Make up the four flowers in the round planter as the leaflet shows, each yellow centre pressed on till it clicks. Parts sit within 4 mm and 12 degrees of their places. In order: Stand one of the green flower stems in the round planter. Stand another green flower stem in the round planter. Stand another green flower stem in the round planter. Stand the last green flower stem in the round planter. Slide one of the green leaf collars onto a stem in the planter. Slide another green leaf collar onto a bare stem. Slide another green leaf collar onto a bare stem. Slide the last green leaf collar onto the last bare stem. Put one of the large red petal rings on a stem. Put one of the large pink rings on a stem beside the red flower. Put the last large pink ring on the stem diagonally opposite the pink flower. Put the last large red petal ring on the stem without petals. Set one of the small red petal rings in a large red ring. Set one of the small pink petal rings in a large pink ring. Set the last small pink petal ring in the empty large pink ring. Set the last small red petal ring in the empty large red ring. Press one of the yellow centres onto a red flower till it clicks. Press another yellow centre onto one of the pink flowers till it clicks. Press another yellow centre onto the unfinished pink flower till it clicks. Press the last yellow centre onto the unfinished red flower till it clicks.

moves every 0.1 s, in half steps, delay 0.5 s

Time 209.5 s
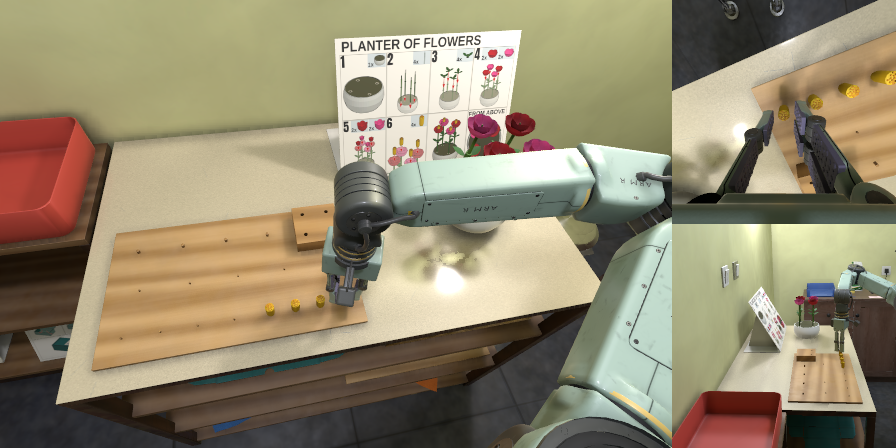C554 R512643313500600500401500517026e601569306

hold
hold
hold
hold
hold
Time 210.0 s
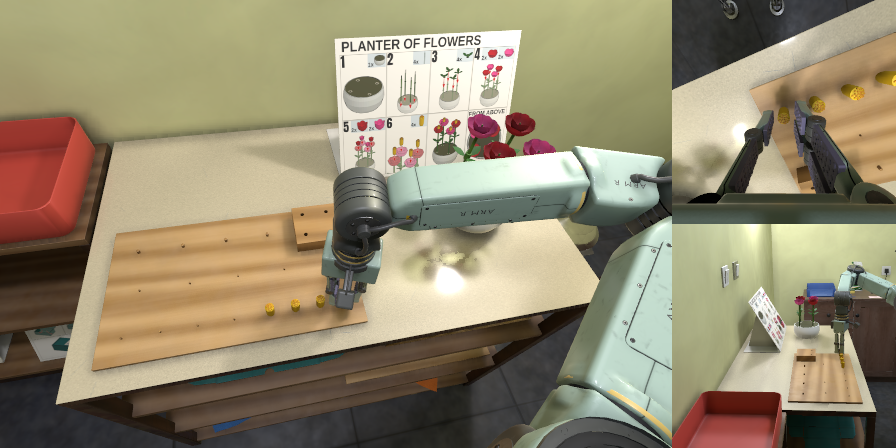C554 R512645313500600500401500517026e601570307

R500494500
R500484500
R508470507
R518460521
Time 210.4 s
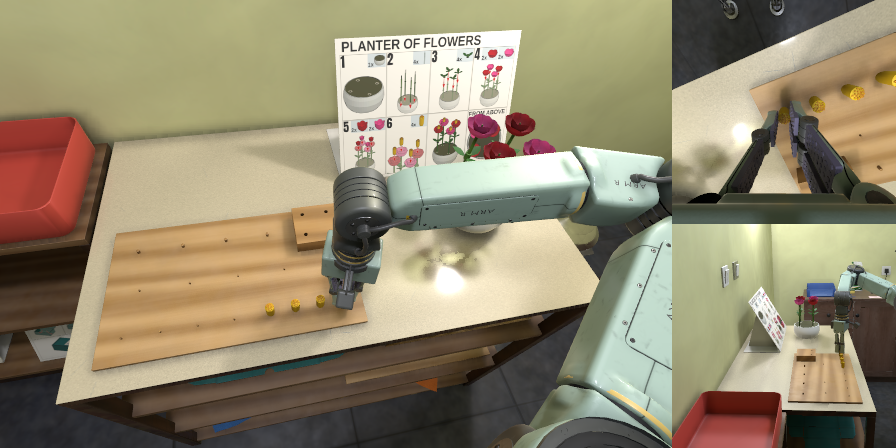C554 R512645313500600500401500517014e601570307

R532450536
R547440553
R555432564
R557430567
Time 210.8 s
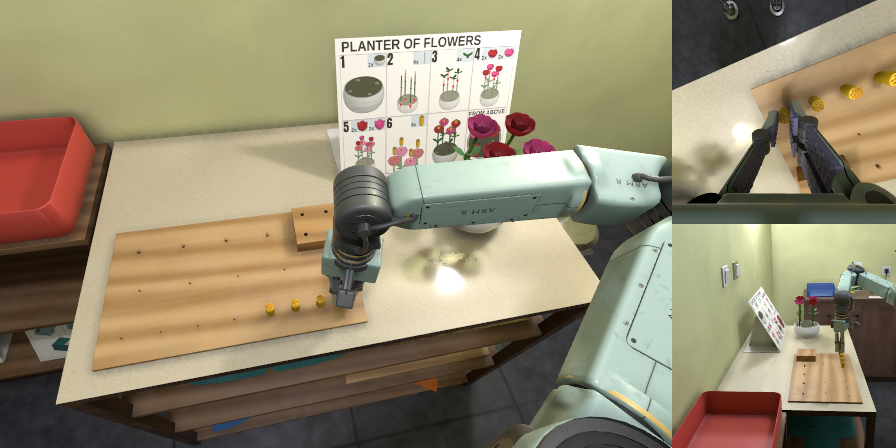C554 R512643313500600500401500517013e601569306

R561428569
R561430569
R561430569
R560432570
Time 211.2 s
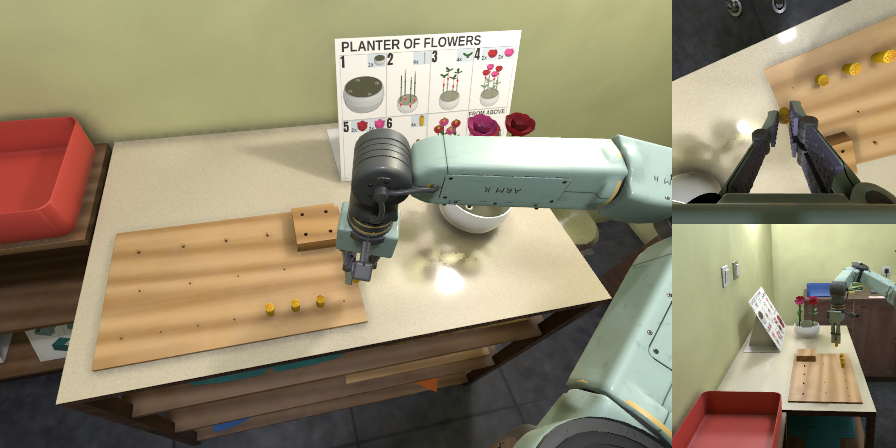C554 R518633320500600500401500517013e607567301

R562432571
R561432569e492476496
R561432569
R565436571
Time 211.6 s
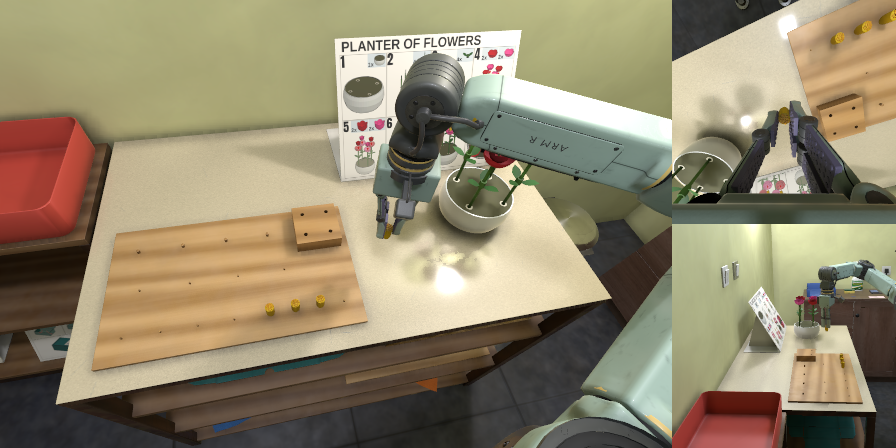C554 R531618335499600500401499517013e612564294

R572444571
R578452569
R583464565
R589474566
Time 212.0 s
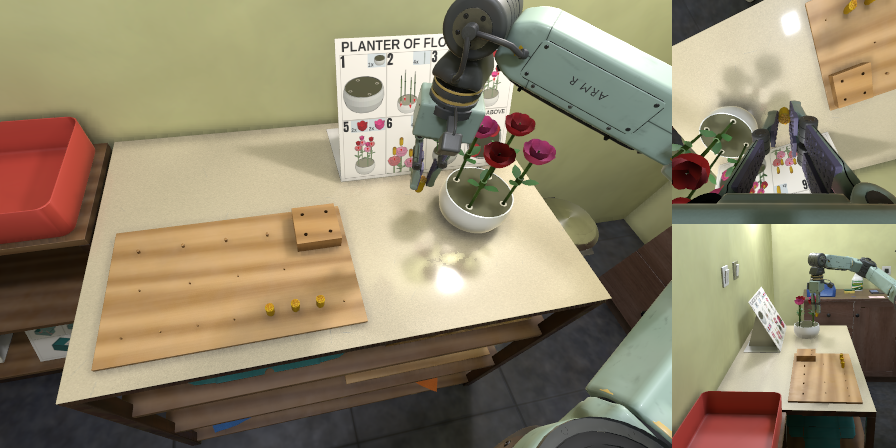C554 R544603349499600499401499517013e612561293

R595484564
R597492560
R594502552
R581508542
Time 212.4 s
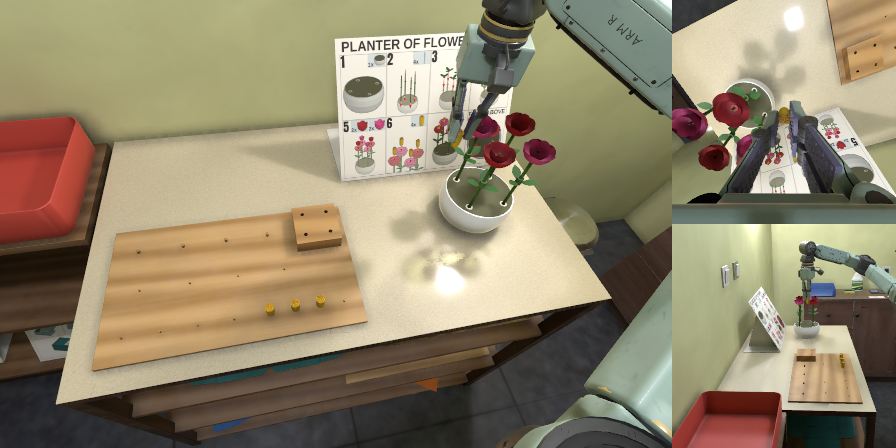C554 R559591364499600499401499517013e608558294

R560510530
R540508520
R522506513
hold
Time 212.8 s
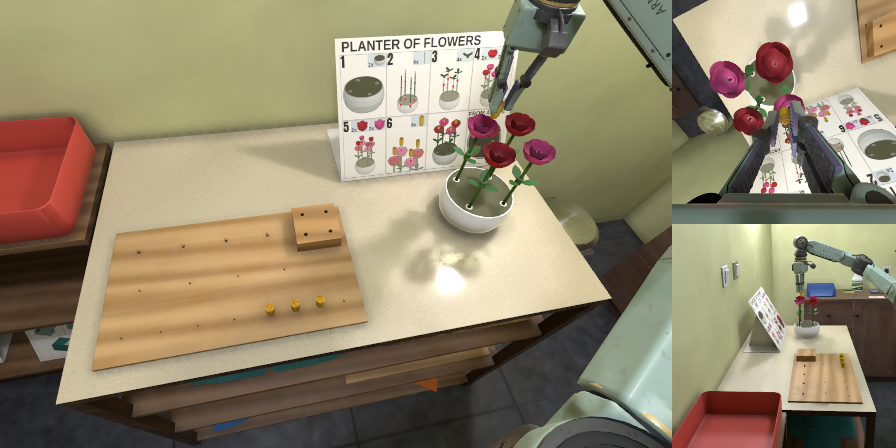C554 R578586377499600499401499517013e605558298

R501502502
hold
hold
hold
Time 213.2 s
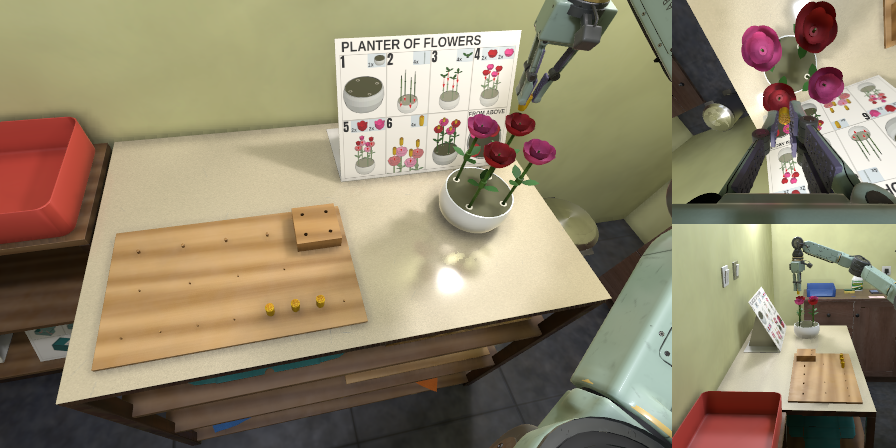C554 R592588384499600500401499517013e603559301

hold
hold
R498504491
R498510481
R499512478
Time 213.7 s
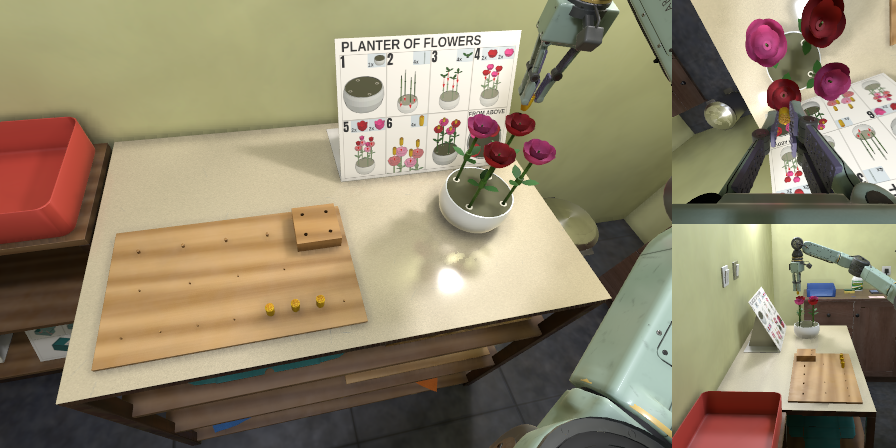C554 R593588385500600500401500517013e602559301

R498512484
R497514492
R499516498
R500514500
R500512500
hold
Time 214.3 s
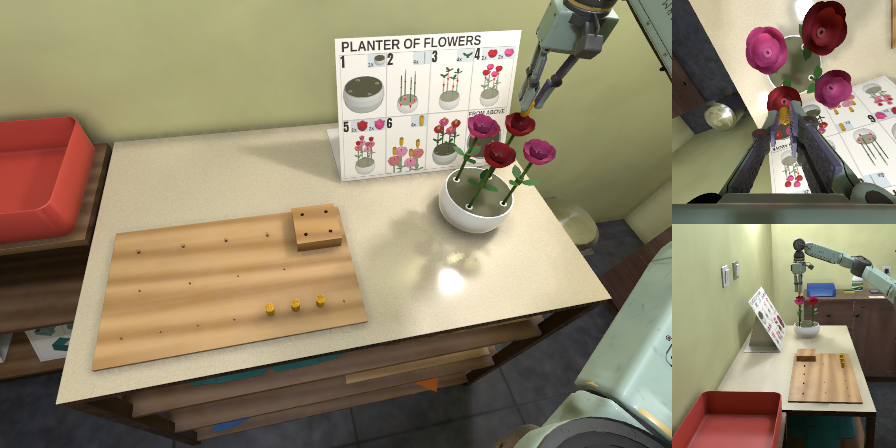C554 R592590382500600500401500517013e606560298

hold
hold
hold
R500508500
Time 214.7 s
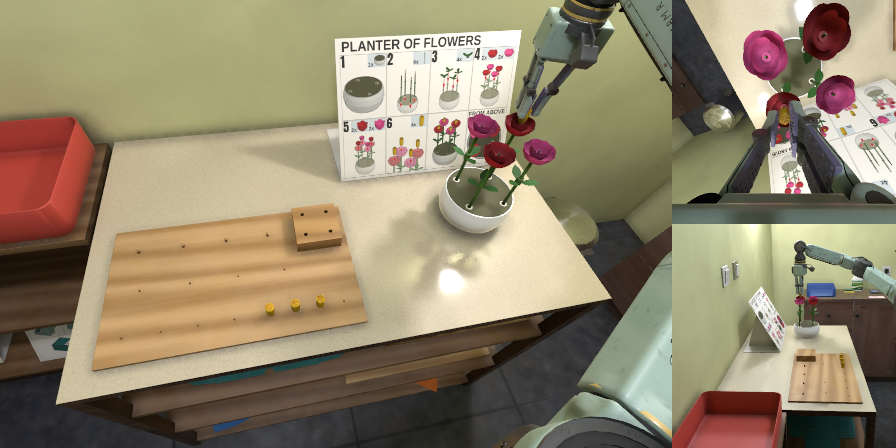C554 R592593381500600500401500517013e608561297

R500514500502500499500
R500516500
R500512500
R501516502
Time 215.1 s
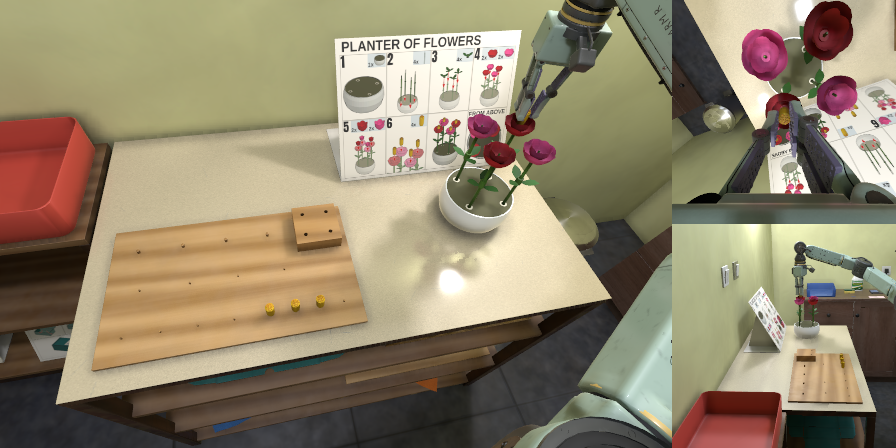C554 R592594381500600500401500517013e608562297

R501520502
hold
R501516502
R502508503
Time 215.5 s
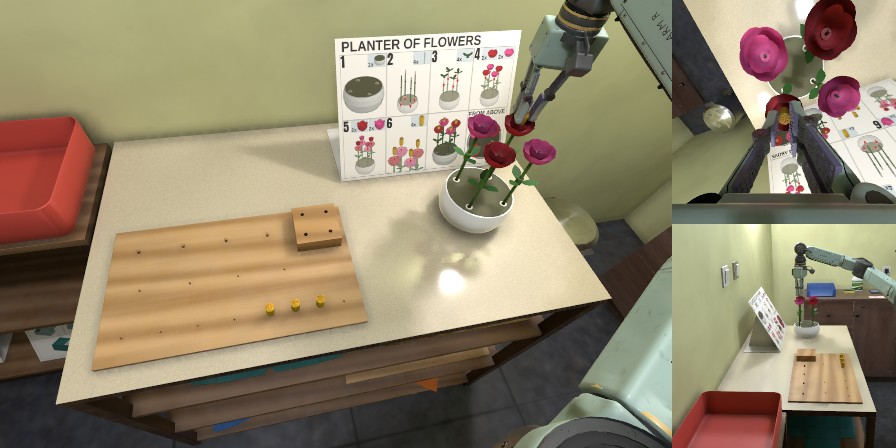C554 R592595381501600501401500517013e609563296

R501498502
R501494502
R500490500
hold
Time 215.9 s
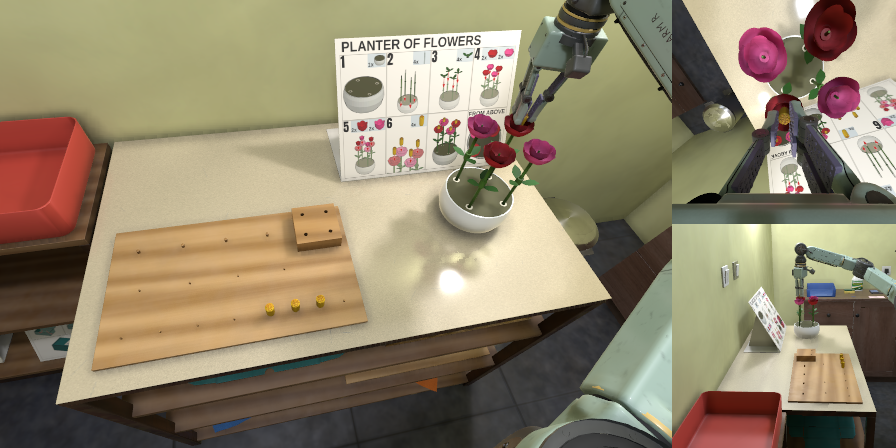C554 R592595381501600501401500517013e609563296

hold
hold
R500504500
R500508500
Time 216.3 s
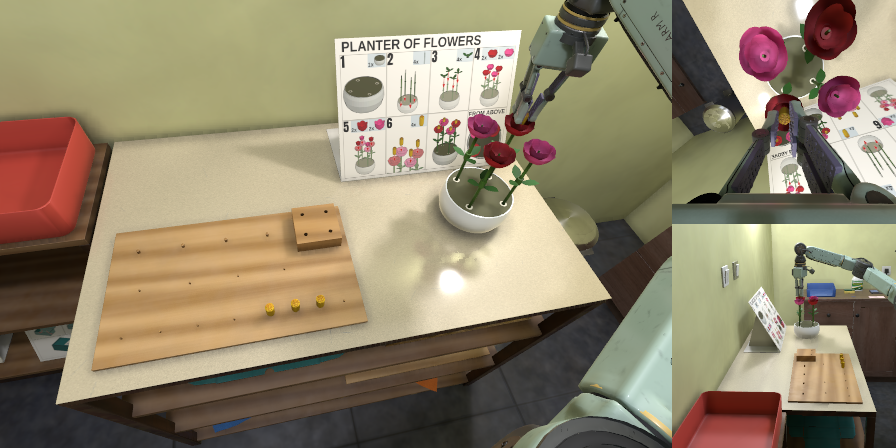C554 R592595381500600501401500517013e609563297

R500508500
R500506500
hold
hold
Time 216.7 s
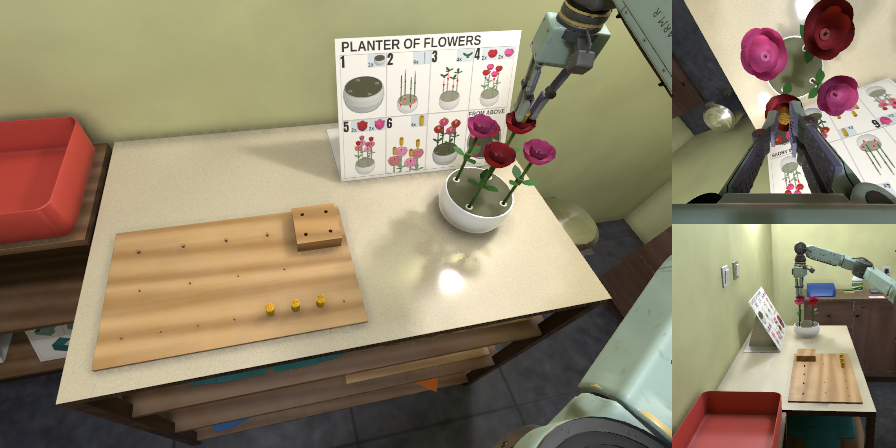C554 R592594381500600501401500517013e609562297

R501502502500500500513
hold
hold
hold
hold
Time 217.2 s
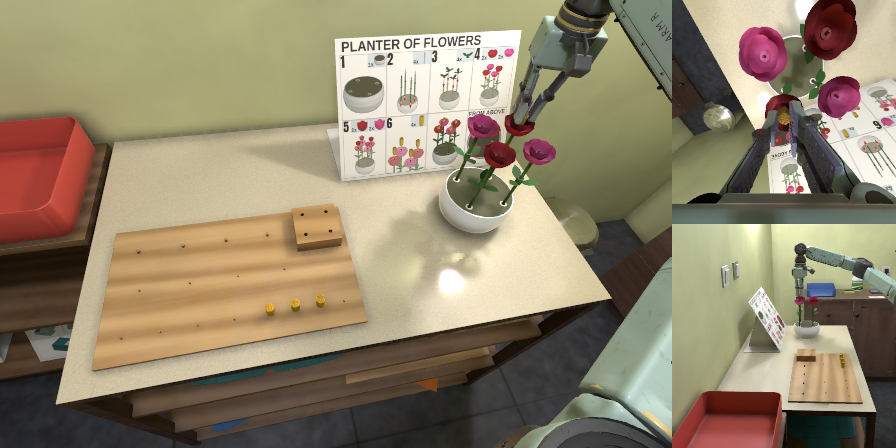C554 R592595381501600501401500517013e609563296

hold
R500494500
R499482498498500501500
R494470492
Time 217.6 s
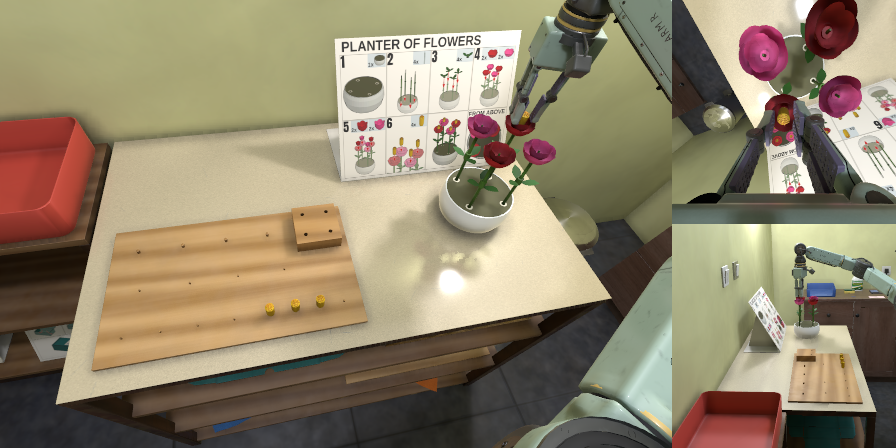C554 R592596381501600501401500517026e609563297

R484464479
R468466457
R452476431
R437488415
R432500411e533490448
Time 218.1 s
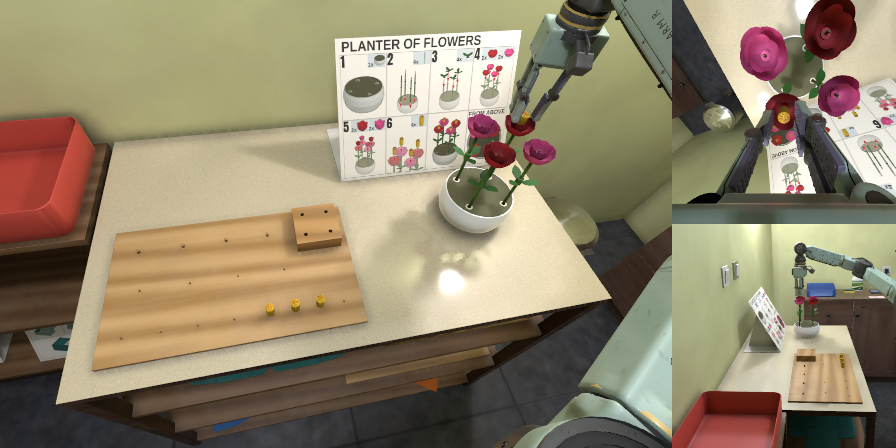C554 R592594381500600500401500517026e608562297

R426514413e527492455
R421524417
R417532425
R416540430
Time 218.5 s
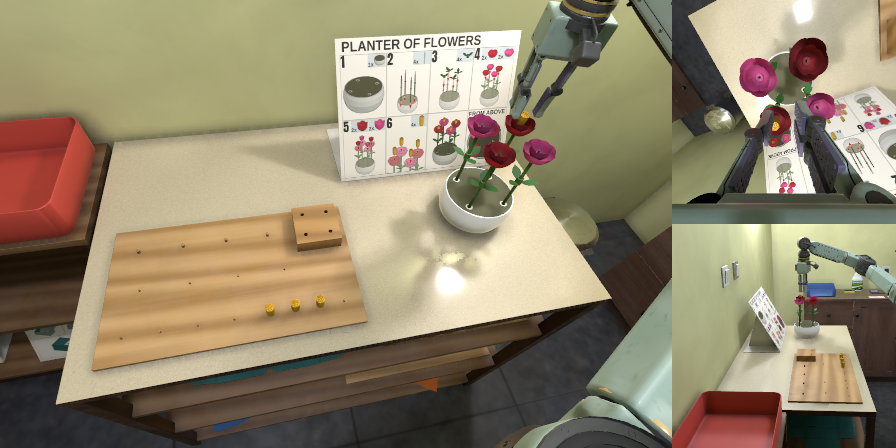C554 R586588372500600501401500517026e611558292

R412546436
R412550438
R413554443
R412556446
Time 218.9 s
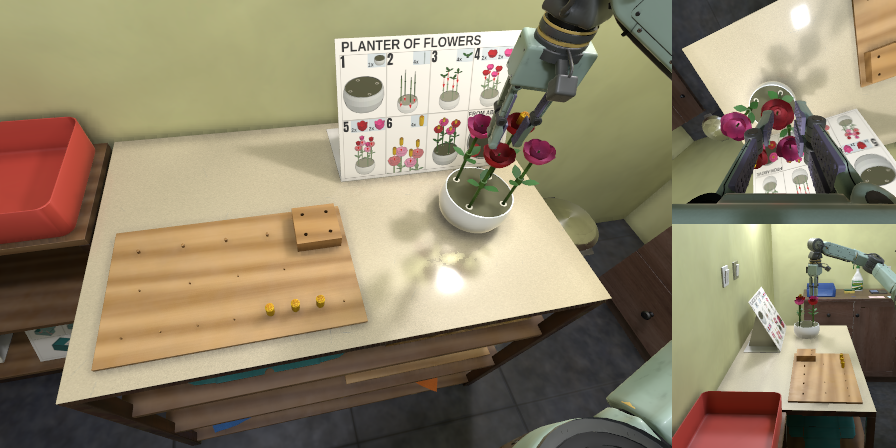C554 R570590354501600501401501517026e617557282

R411556447
R412556448e478516544
R412558448e472530556
R412558448e465522556
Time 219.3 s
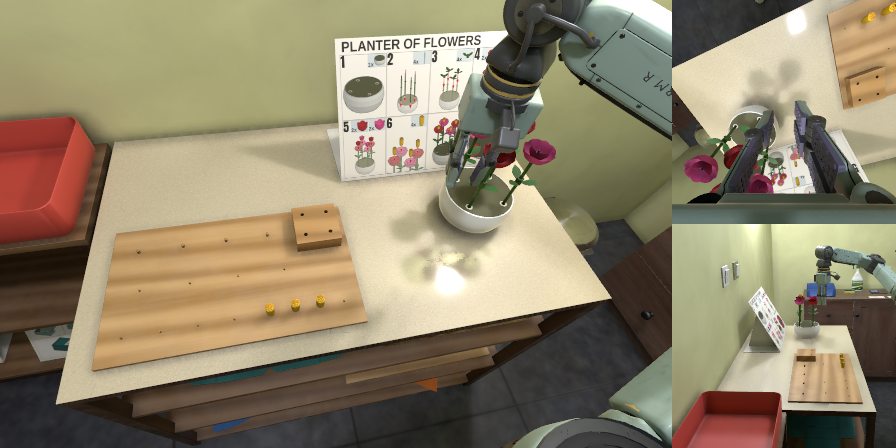C554 R553599340501600501401501517026e618558281

R412558448e456510555
R415556449
R417558452
R419562455
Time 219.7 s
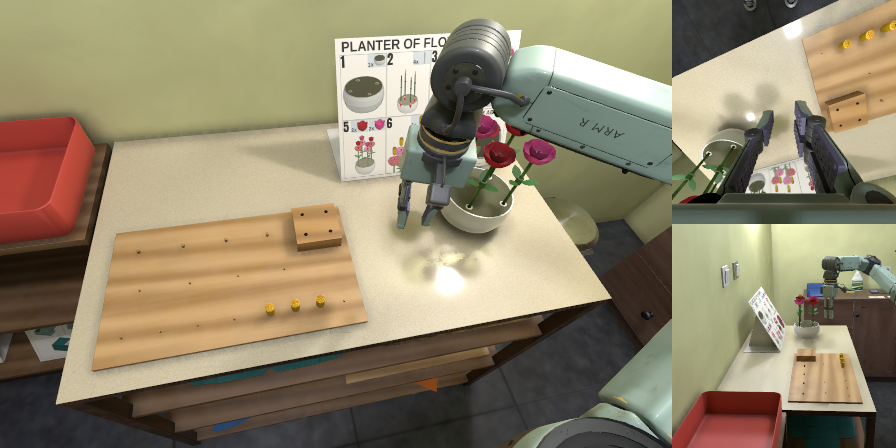C554 R535610329501600500401501517026e614559288

R428560464
R448554477
R470544490
R490532503
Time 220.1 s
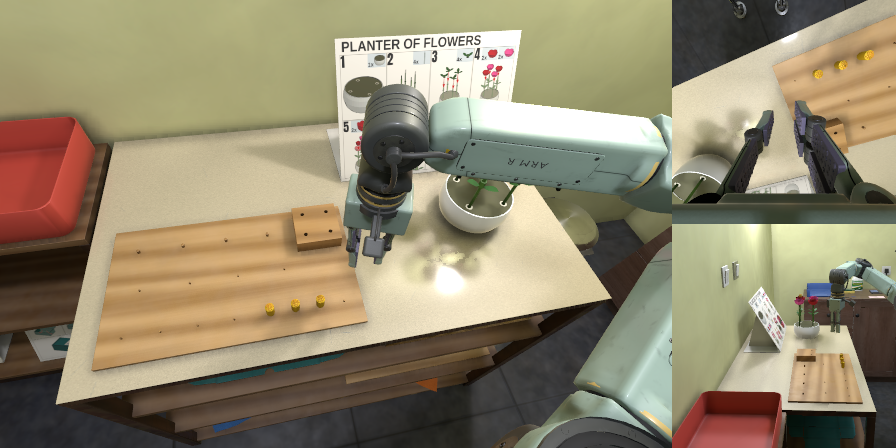C554 R517623318501600500401501517026e605562300

R499518508
R501508504
hold
hold
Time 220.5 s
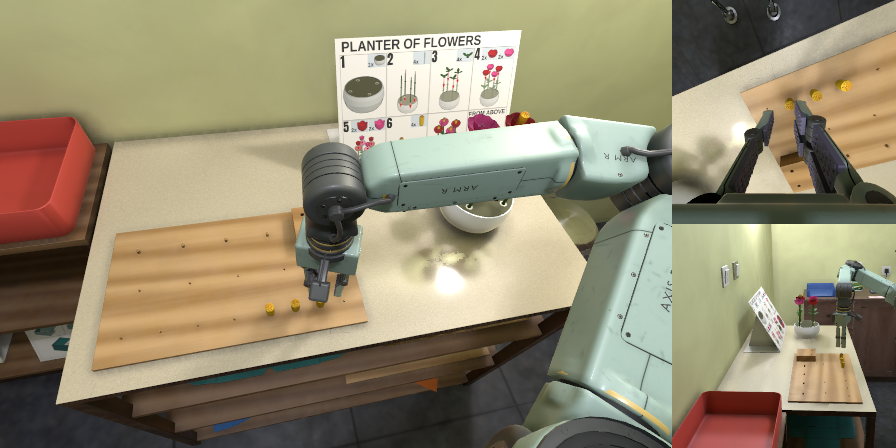C554 R502635310501600500401501517026e592563311

hold
R500510500
R500522500
R500526500
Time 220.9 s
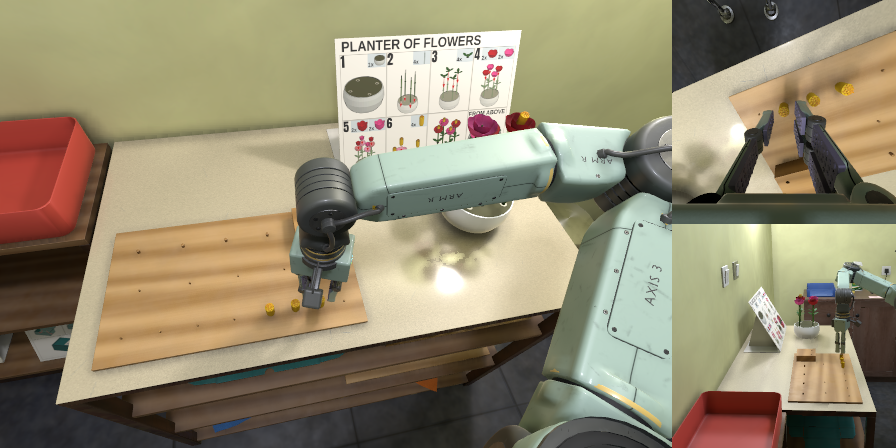C554 R501640311500600500401500517026e590565312

R500522500
R500512500
hold
hold
R500500500500500500474
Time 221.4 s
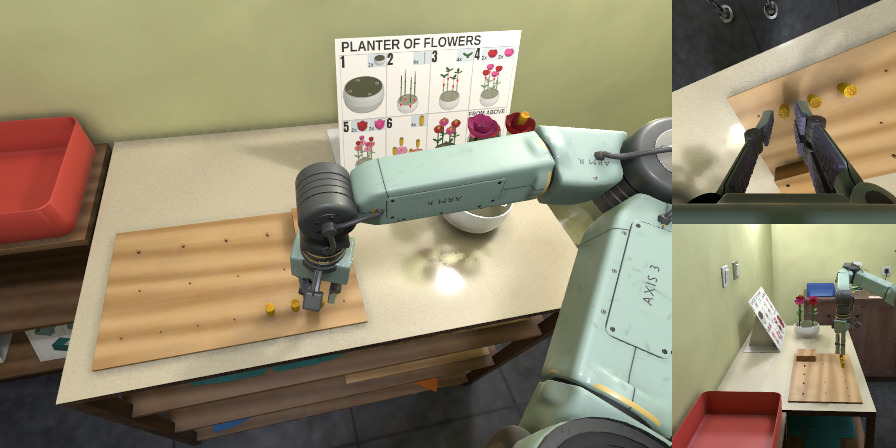C554 R501642311500600500401500517026e590566313

hold
hold
hold
hold
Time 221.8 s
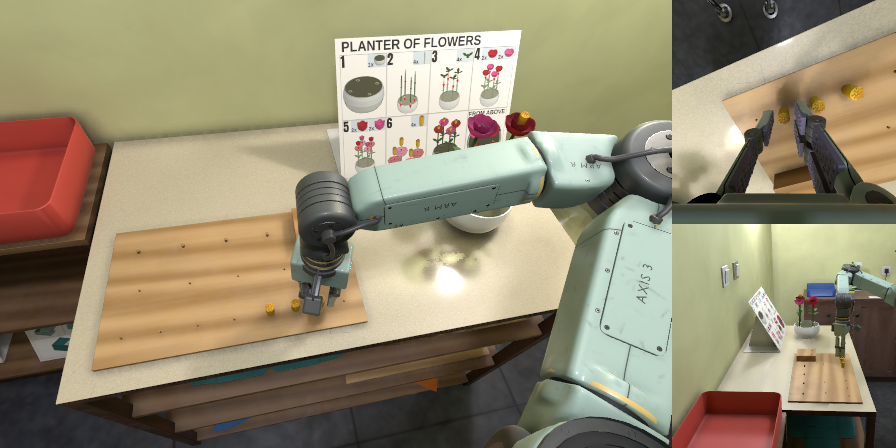C554 R501645311500600500401500517026e590568313

hold
R500498500
R500488500
R504474502
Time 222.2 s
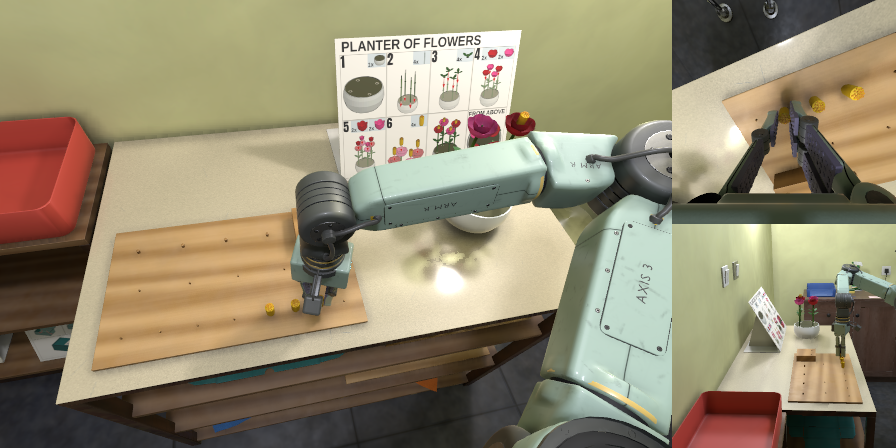C554 R501645311500600500401500517014e590568313

R517456510
R536444521
R557434533
R570432540
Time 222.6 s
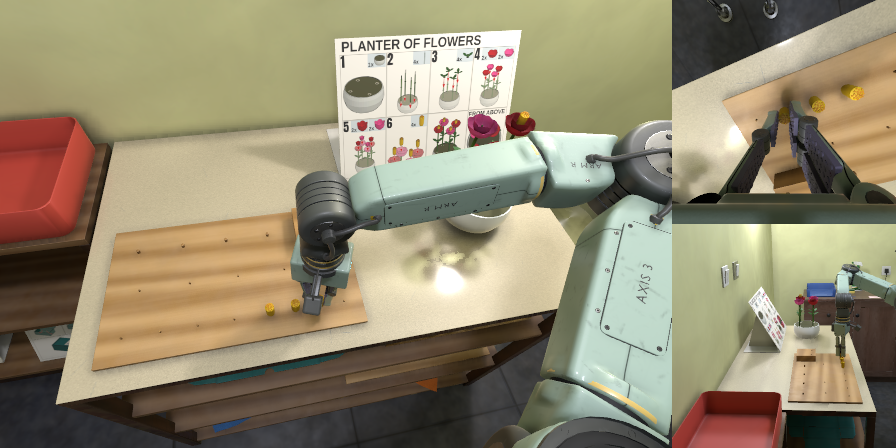C554 R501644311500600500401500517013e590568313

R581430545
R582434546
R583436548
R582438546
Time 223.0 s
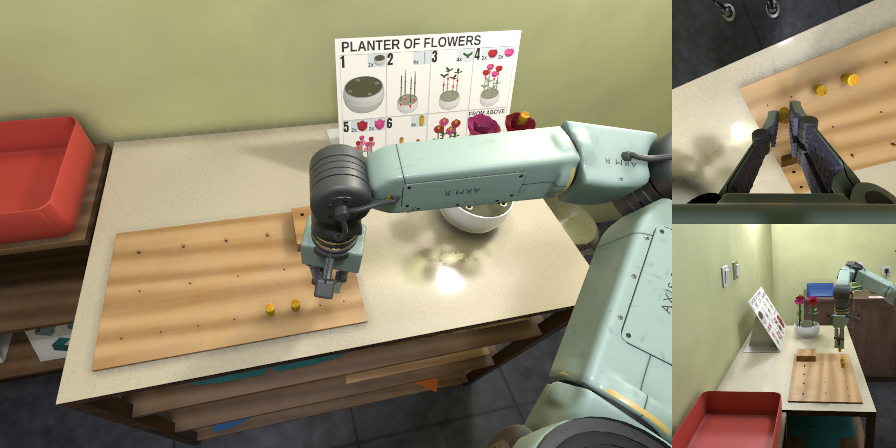C554 R506635314500600500401500517013e594564309

R583438548
R583436548
R583438548
R584438550
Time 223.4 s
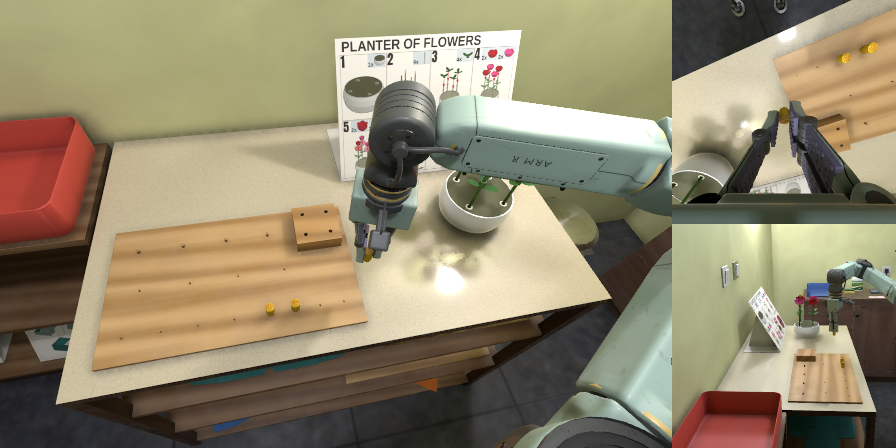C554 R522620323499600500401499517013e608563298

R584440550
R584444550
R587448550e502486486
R591452552e500484487
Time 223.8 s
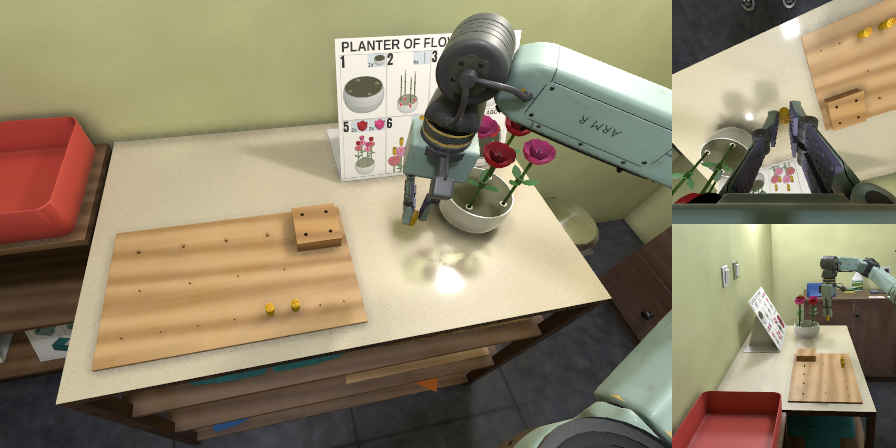C554 R540607333499600500401499517013e616562288

R595460554
R597468557
R596482558
R595494557
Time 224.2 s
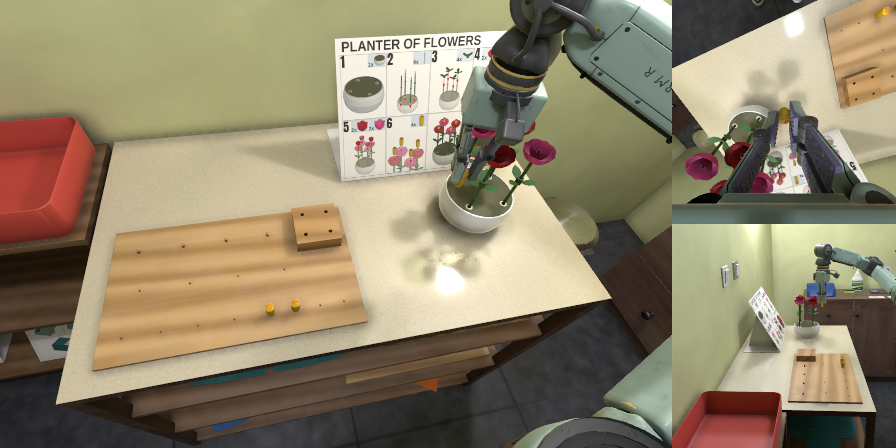C554 R557594344499600500401499517013e619561284

R583504548
R569510539
R546514528
R526514518
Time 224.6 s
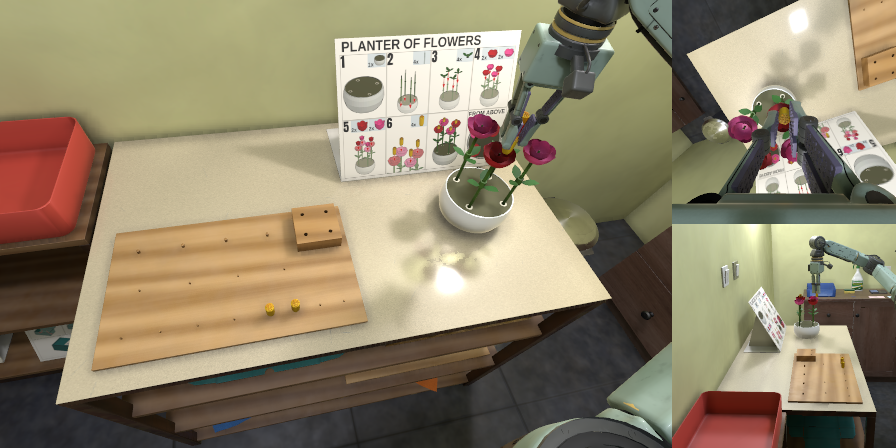C554 R577586355499600499401499517013e619559282

R509508508
hold
R500502500
hold
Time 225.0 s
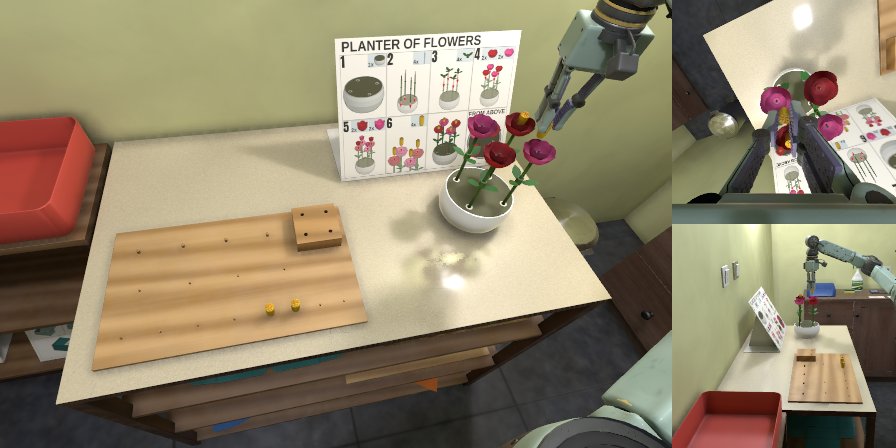C554 R593586364499600499401499517013e618560285

hold
hold
hold
hold
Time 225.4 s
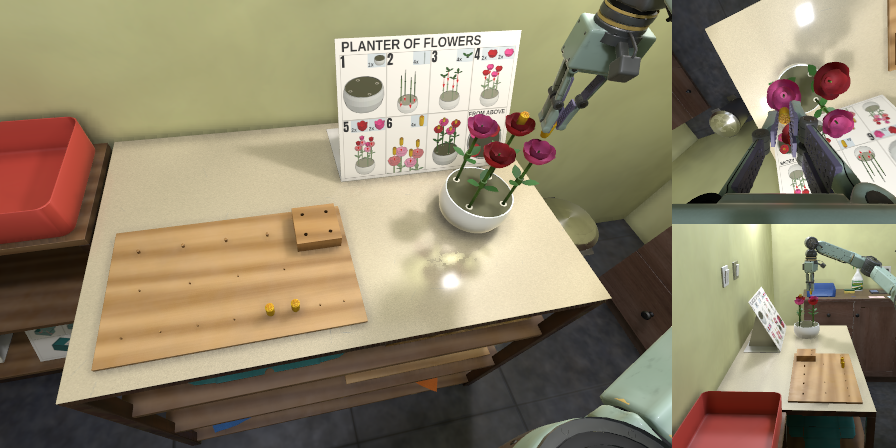C554 R595588366500600500401500517013e617561286

hold
R498504491
R497510482
R498512481498500501500
R499512486
R500514493
R499514498
R498514501e502498496
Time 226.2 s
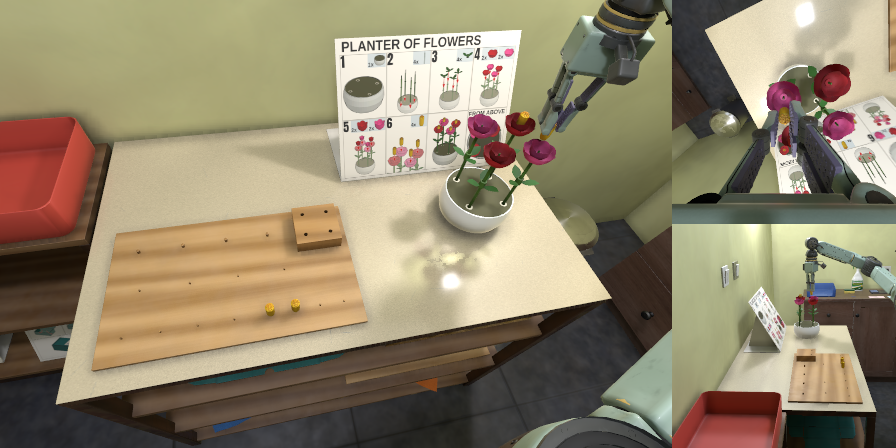C554 R595589365500600500401500517013e618562285

R500512500e501492492
Re501494494
R500502500
hold
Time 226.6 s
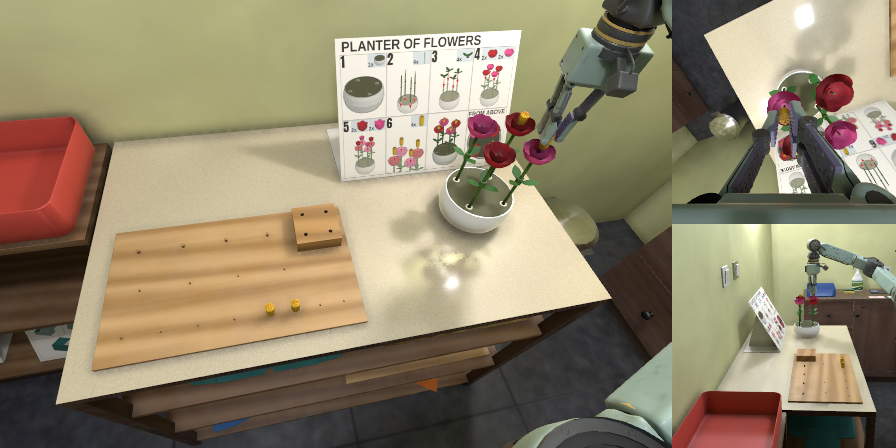C554 R595591362500600499401500517013e620563282

R500502500
hold
R500506500502500499500
R499512498503500500500
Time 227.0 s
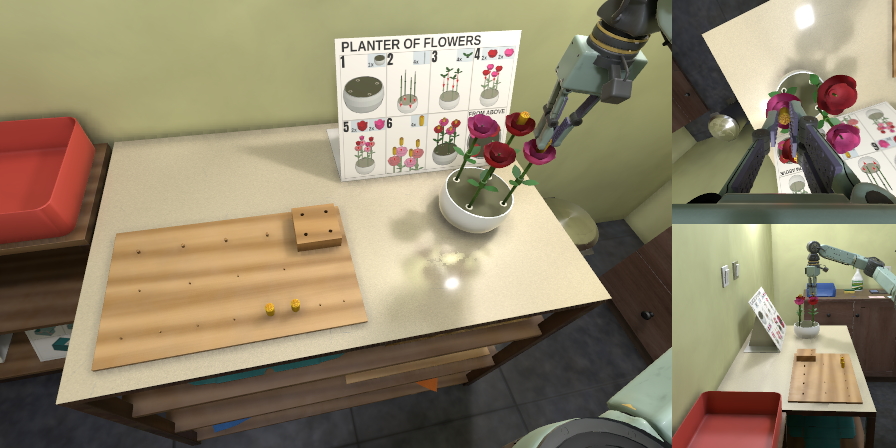C554 R595593362500600499401500517013e621563281

R499514498503500500500
R500514500
R500516500
R501518502
R501518502
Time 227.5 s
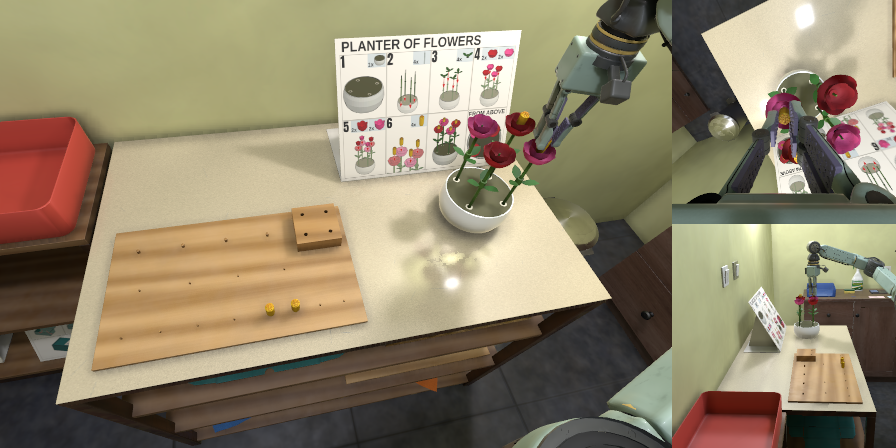C554 R595594362500600500401500517013e621563281

R500516503
R500506503
R501498502
R500492500
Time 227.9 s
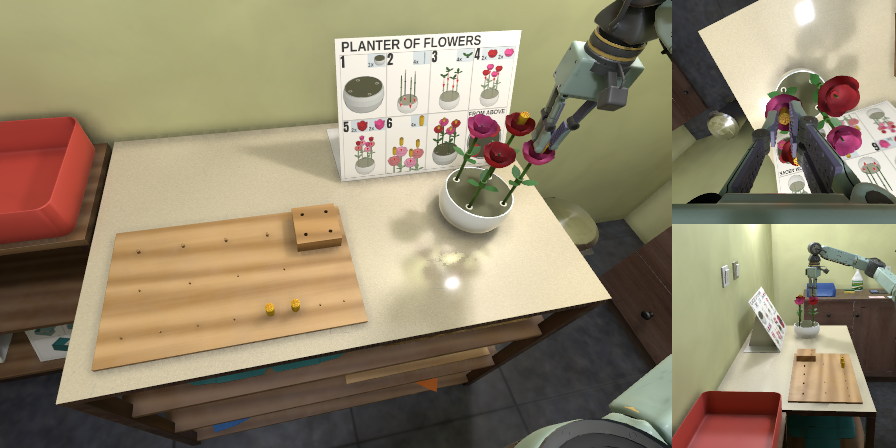C554 R595595362500600501401500517013e622564280

R499490498
hold
R500498500
hold
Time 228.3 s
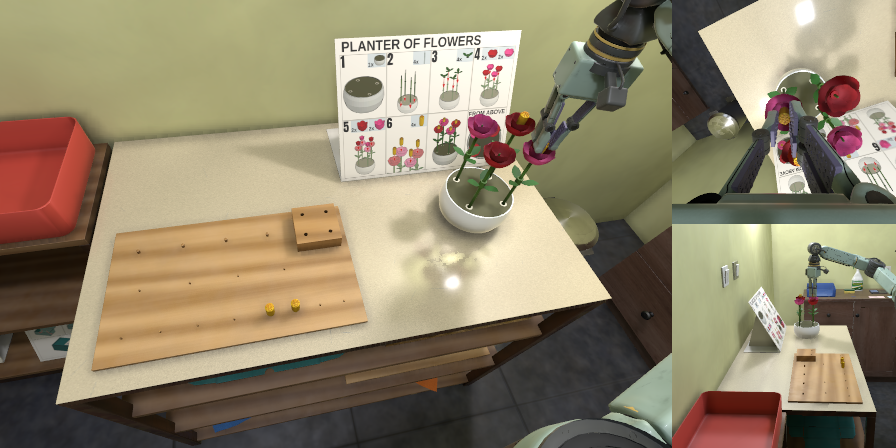C554 R595595362500600501401500517013e622564280

hold
R500504500
R500508500
R500508500
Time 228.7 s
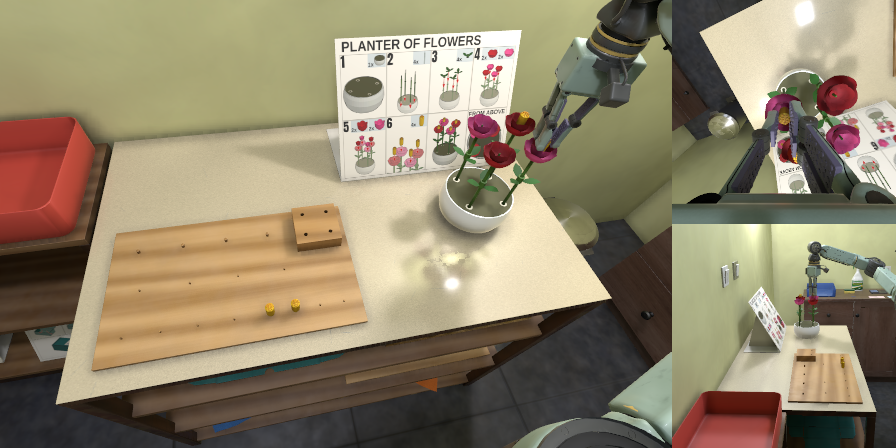C554 R595594362500600501401500517013e621563280

R500506500
hold
hold
hold
hold
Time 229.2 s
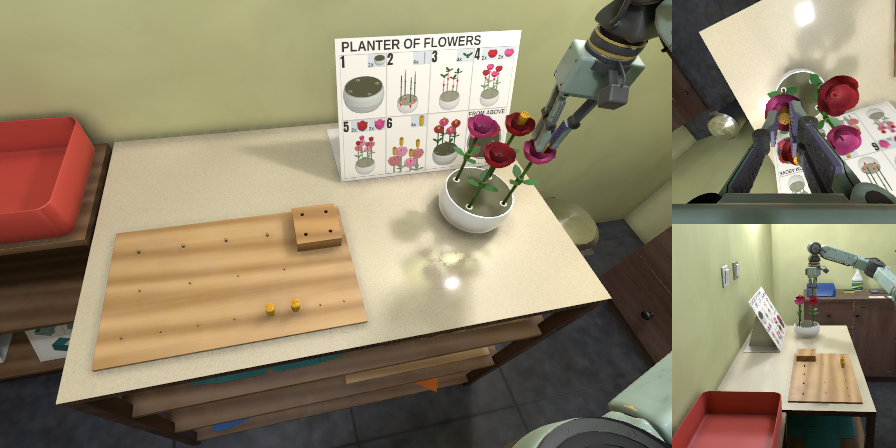C554 R595595362500600501401500517013e622563280

R500500500500500500513
hold
hold
hold
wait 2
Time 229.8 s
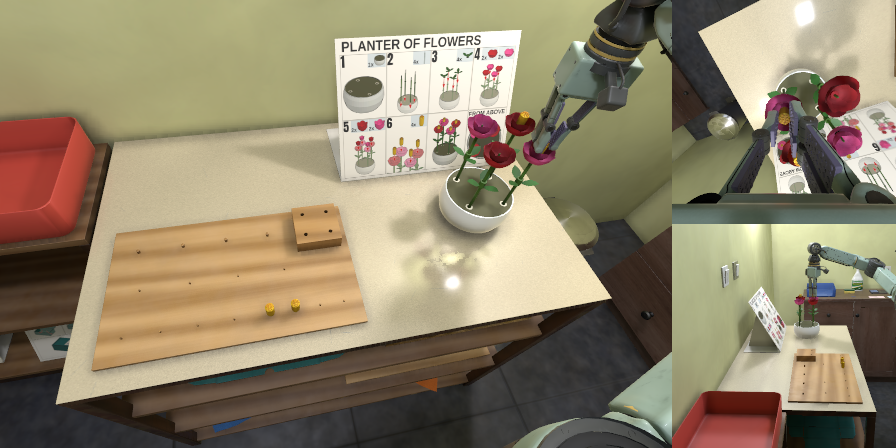C554 R595595362500600501401500517013e622564280

R500494500
R500482500499500498500
R493470498
R480466490
R459474478
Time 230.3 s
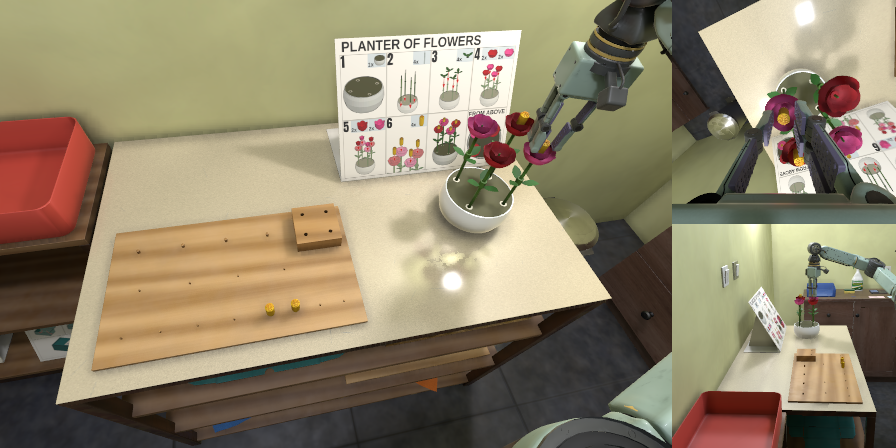C554 R595595362500600501401500517026e622564280

R431494464
R414514454498500501500
R406530450
R403538450
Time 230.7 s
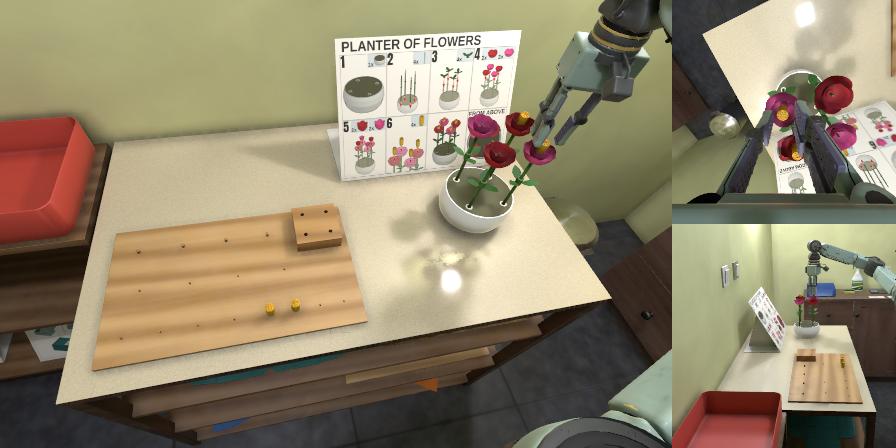C554 R594591362500600500401500517026e621562281

R402542448e498500501
R403544450
R403546450
R404546452
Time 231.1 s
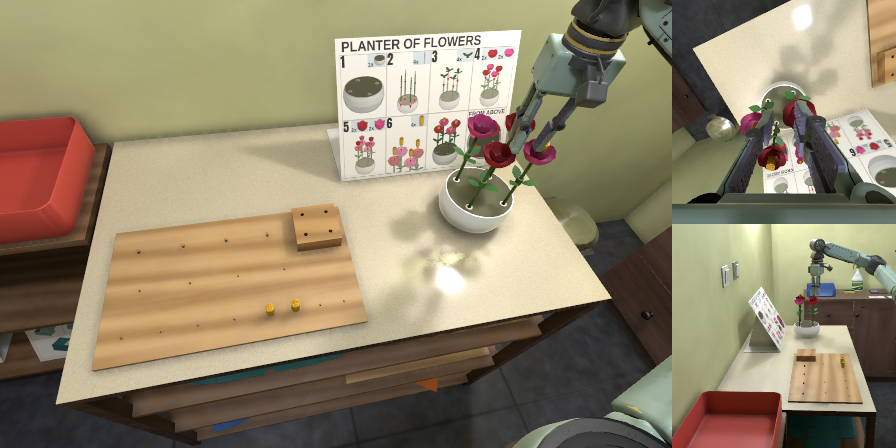C554 R579591354501600500401501517026e621560280

R406546450
R405544449
R403546450
R404546452
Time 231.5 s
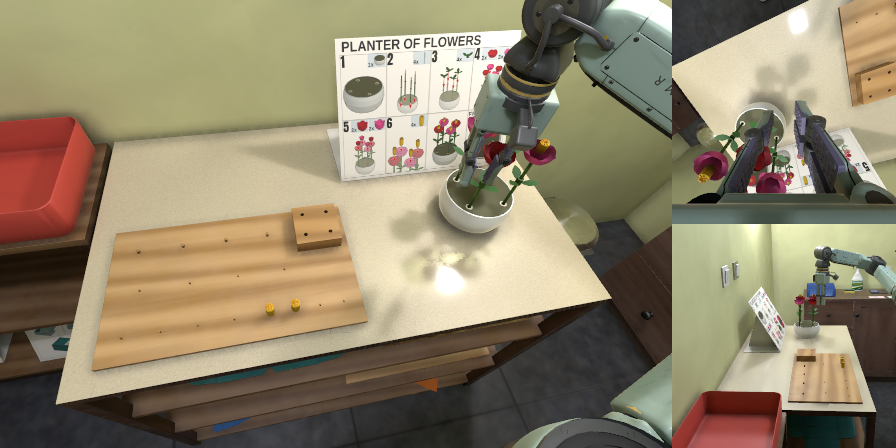C554 R559600343501600500401501517026e620560280

R404546452e461520561
R405544449e453526567
R406544450
R403546450
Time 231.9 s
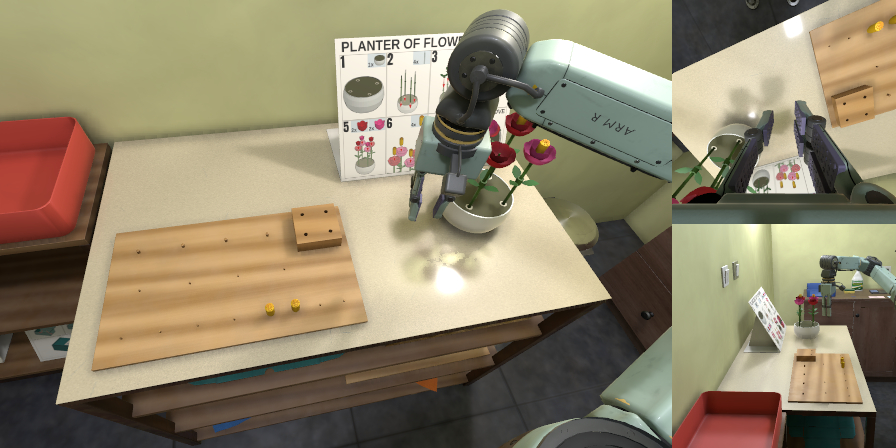C554 R539609332501600500401501517026e617560285

R404546452
R408548454
R415550459
R426550468
